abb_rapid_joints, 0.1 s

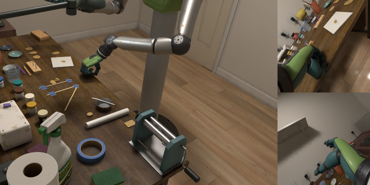R joints 5 25 -20 112 113 29 -22, 593 -197 311, 84 54 4, 48 -78 40, 96, tips 15 -12 123, 21 106 124, 4 106 125, -13 107 122, -28 104 102. L joints 41 31 -74 92 20 -53 42, 539 84 -3, 4 8 -100, -90 43 0, 0, tips 17 -36 107, 19 -55 108, 6 -43 74, -10 -40 66, -22 -39 60. Camera 1124 1165 764, -54 -63 -57, -80 59 11
T_ROB_R: MoveAbsJ [4.7,25.4,-20.3,112.4,112.7,29.4,-22.4], vmax, fine, tool0;
T_ROB_R: g_MoveTo 96.0;
T_ROB_R: Set_thumb [14.9,-12.0,123.1];
T_ROB_R: Set_index [21.1,105.6,124.2];
T_ROB_R: Set_middle [3.9,106.3,125.3];
T_ROB_R: Set_ring [-12.6,106.7,121.6];
T_ROB_R: Set_little [-28.1,104.4,102.2];
T_ROB_L: MoveAbsJ [41.3,31.5,-73.6,91.5,20.4,-52.8,42.2], vmax, fine, tool0;
T_ROB_L: g_MoveTo 0.0;
T_ROB_L: Set_thumb [17.3,-35.8,107.1];
T_ROB_L: Set_index [18.6,-54.9,108.3];
T_ROB_L: Set_middle [6.5,-43.2,74.4];
T_ROB_L: Set_ring [-10.2,-40.4,66.3];
T_ROB_L: Set_little [-21.6,-39.0,60.0];

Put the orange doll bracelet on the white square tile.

T_ROB_L: MoveAbsJ [41.3,31.5,-73.7,91.4,20.4,-52.7,42.2], vmax, fine, tool0;
T_ROB_L: Set_thumb [18.3,-37.8,105.0];
T_ROB_L: Set_index [19.6,-51.9,106.2];
T_ROB_L: Set_middle [6.5,-43.2,71.4];
T_ROB_L: Set_ring [-10.2,-40.4,63.3];
T_ROB_L: Set_little [-20.6,-39.0,57.4];
